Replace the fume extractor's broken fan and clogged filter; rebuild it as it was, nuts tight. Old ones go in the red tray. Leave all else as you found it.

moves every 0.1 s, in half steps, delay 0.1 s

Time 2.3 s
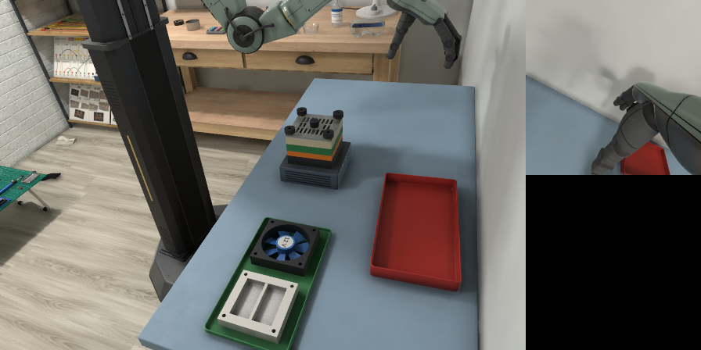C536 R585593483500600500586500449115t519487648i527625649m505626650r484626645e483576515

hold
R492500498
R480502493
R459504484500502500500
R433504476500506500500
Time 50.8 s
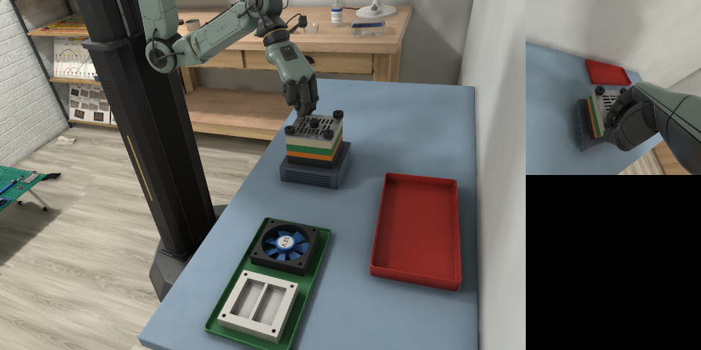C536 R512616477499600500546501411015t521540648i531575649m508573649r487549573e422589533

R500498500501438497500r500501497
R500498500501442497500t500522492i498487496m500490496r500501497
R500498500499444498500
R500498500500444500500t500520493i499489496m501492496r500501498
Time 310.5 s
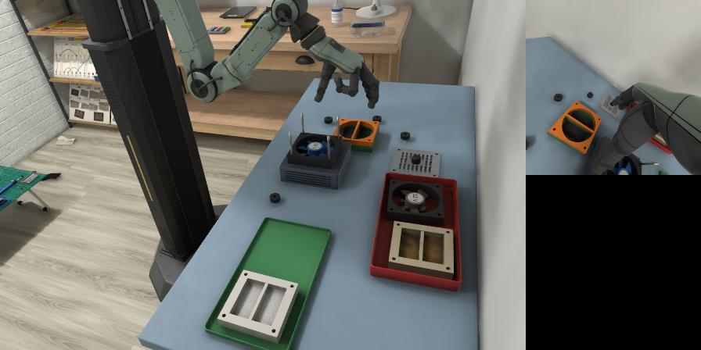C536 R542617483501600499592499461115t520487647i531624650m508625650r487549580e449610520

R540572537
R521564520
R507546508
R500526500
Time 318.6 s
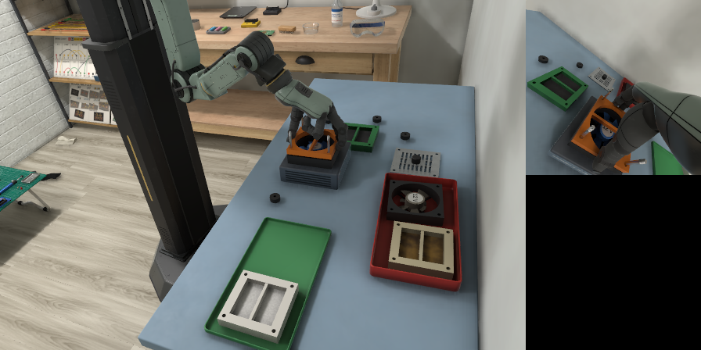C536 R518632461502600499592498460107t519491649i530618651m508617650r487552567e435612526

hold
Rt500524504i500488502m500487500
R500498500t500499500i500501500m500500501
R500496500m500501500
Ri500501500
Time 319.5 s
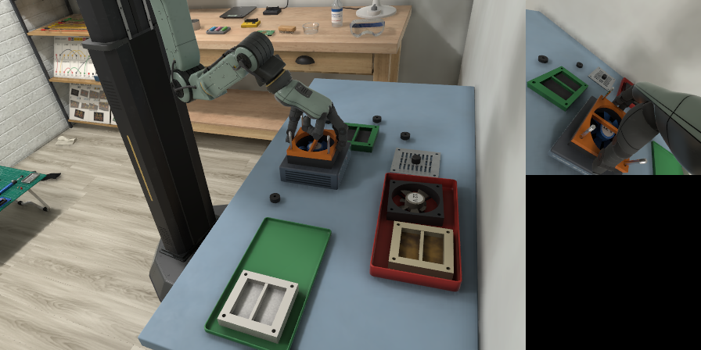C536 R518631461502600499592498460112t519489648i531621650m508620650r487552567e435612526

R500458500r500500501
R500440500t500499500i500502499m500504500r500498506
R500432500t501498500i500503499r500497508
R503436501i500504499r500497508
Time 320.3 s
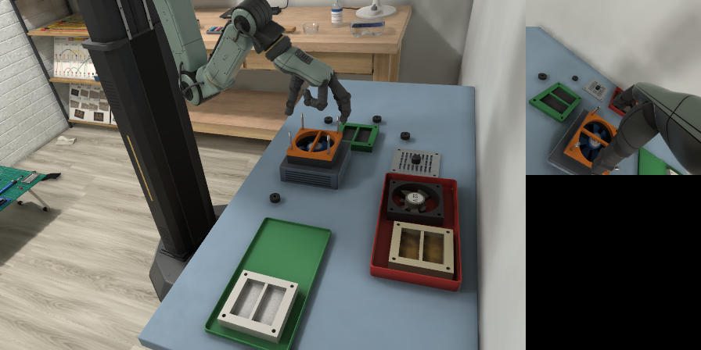C536 R520612463502600499592498460115t519488648i531625649m508625650r487548578e443611518

R574508568501498502500
R581520578r500500501
R581540578
R575558570
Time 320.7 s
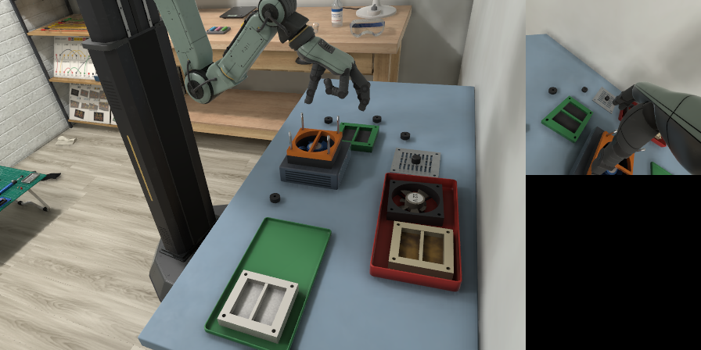C536 R535614477500600499592499461115t520487648i531625649m508625650r487548579e448610519

R560574556
R541582539
R521572520
R507556508
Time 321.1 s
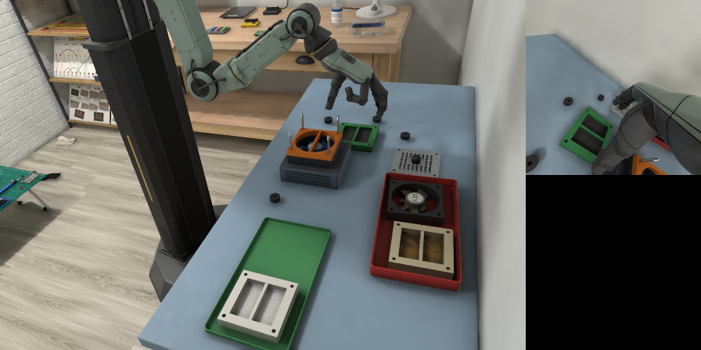C536 R549629490500600499592500461115t520487648i531625649m508625650r487548580e447611523

R500534500
R497516499
R499506498
hold
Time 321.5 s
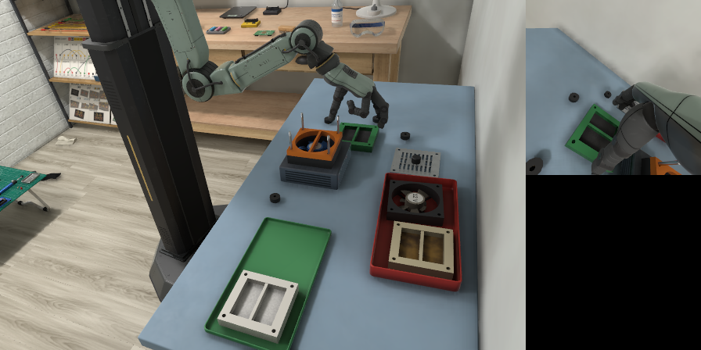C536 R550637491501600499592499461115t520487648i531625649m508625650r487548580e444611525

hold
hold
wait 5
R500514500
R500530500
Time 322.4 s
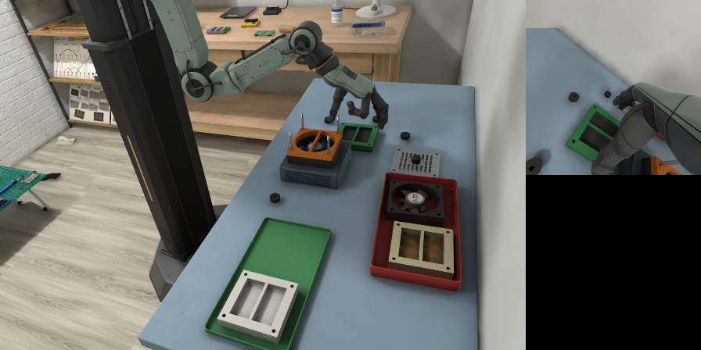C536 R550637491501600499592499461115t520487648i531625649m508625650r487548580e444611525

R501546502
R501552502
R498540501499502498500
R498522501
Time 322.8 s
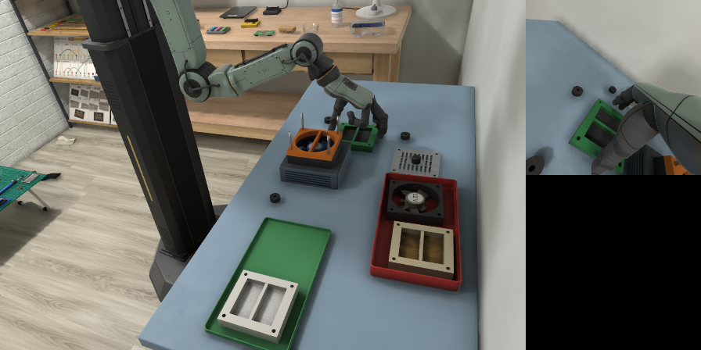C536 R550646491501600500592499461115t520487648i531625649m508625650r487548580e441611526

R500508500
hold
hold
Rt500505501i500497501m500499500
Rt500509501i500493501m500496500
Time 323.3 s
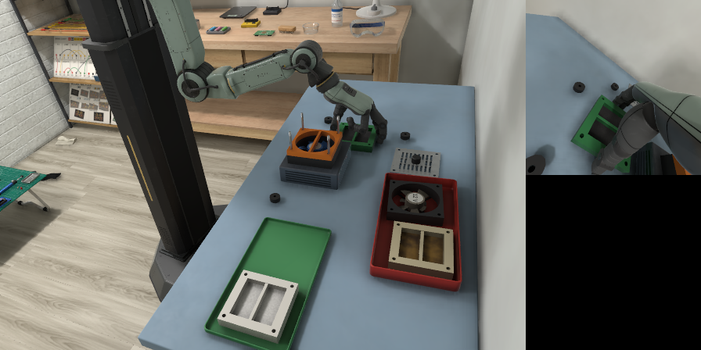C536 R550649491502600499592498460115t520487648i531625649m508625650r487548580e440611526

Rt500507501
Rt500501501i500501500m500496500
Rm500496499
Rt500503501i500498501m500501500
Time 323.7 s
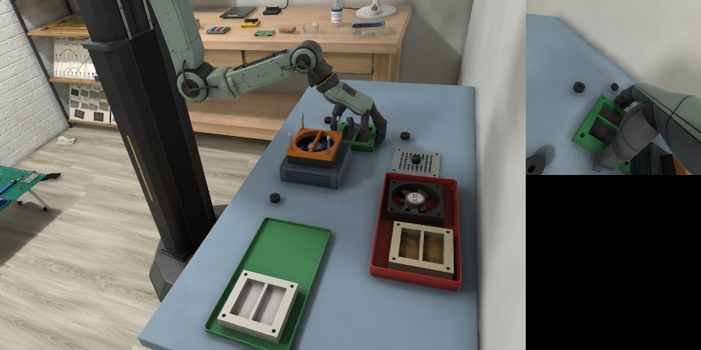C536 R550649491502600499592498460111t519491648i531622650m508621650r487548580e440611526

Rt500522503i499488503m500493501r500500498
Rt501541502i499480503m500483501r500500496
Rt502554498i499473503m500476499
R498494501r500500496
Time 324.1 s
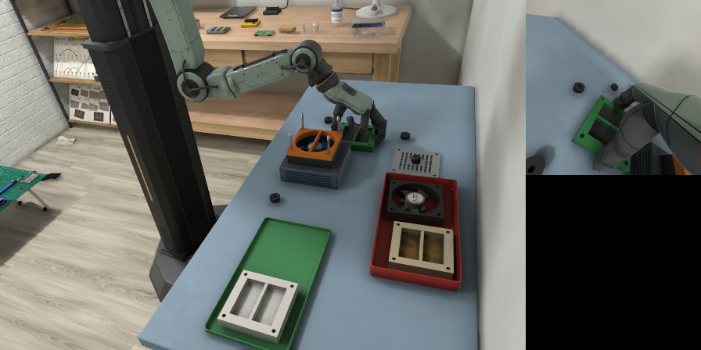C536 R550649491502600499592498460108t519493649i531622650m508620650r487548578e440611526

R500482500r500500497
R502464499t502550498m499476499r500500497
R500446500t502548498r500501497
R500432500t502547499i498475503m499476499r500501497
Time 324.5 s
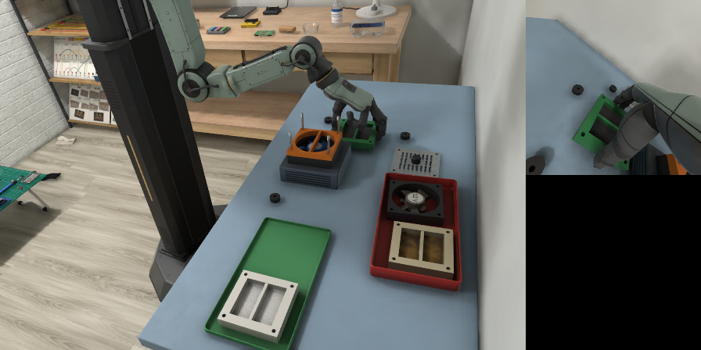C536 R550645491502600499592498460106t519496649i531621650m509621650r487548573e441611526

R500424500t502546499i498476503m499477499r500501497
R500422500t502545500i499477503m499478500r500501497
R502424499t501544500i499478503m499479500
R499426498t501542500m499480500r500501498
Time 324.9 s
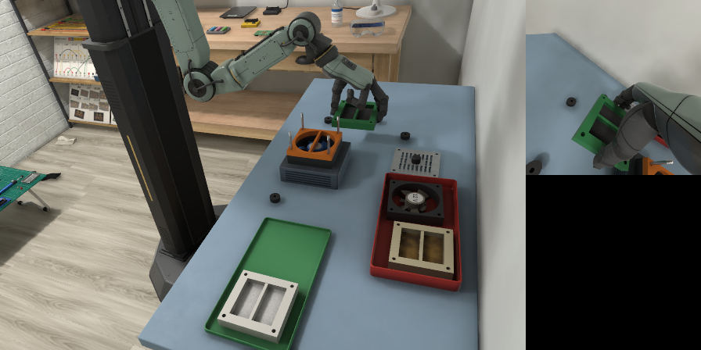C536 R550629491502600499592497460106t520495649i531621650m508620650r487550569e446611524

R494428494i499479503r500502499
R480438481
R464454465t501540500
R447474447t501540501m500481500
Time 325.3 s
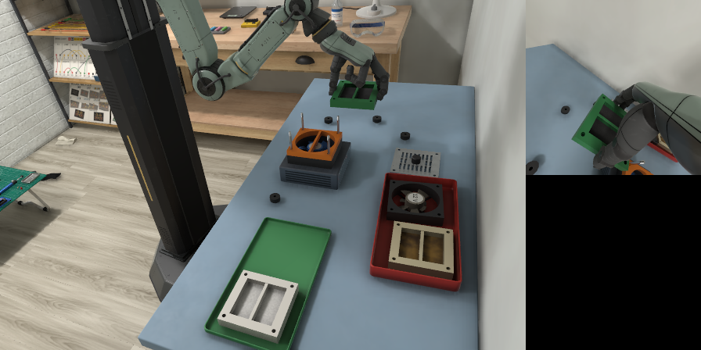C536 R548614489502600499592498460106t520495649i530621650m508620650r487552567e453609521

R433488435501498502500i499480503
R424498428t501539501
R422502427
R426504432
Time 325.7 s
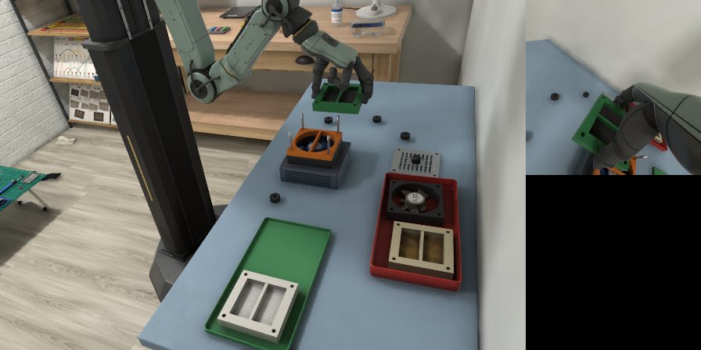C536 R534611476502600500592498461107t520495649i531621650m508620650r487552567e448610518

R436504440
R454504455
R470502471
R485500486
